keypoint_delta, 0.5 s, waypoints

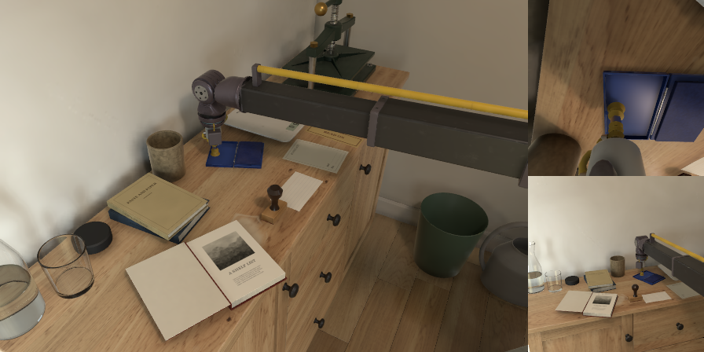R -126 664 945, 0 100 0, 98 0 20, 0. Camera 1465, 0 61 79, 100 0 0

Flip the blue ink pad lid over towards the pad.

R519492499462493506462499505
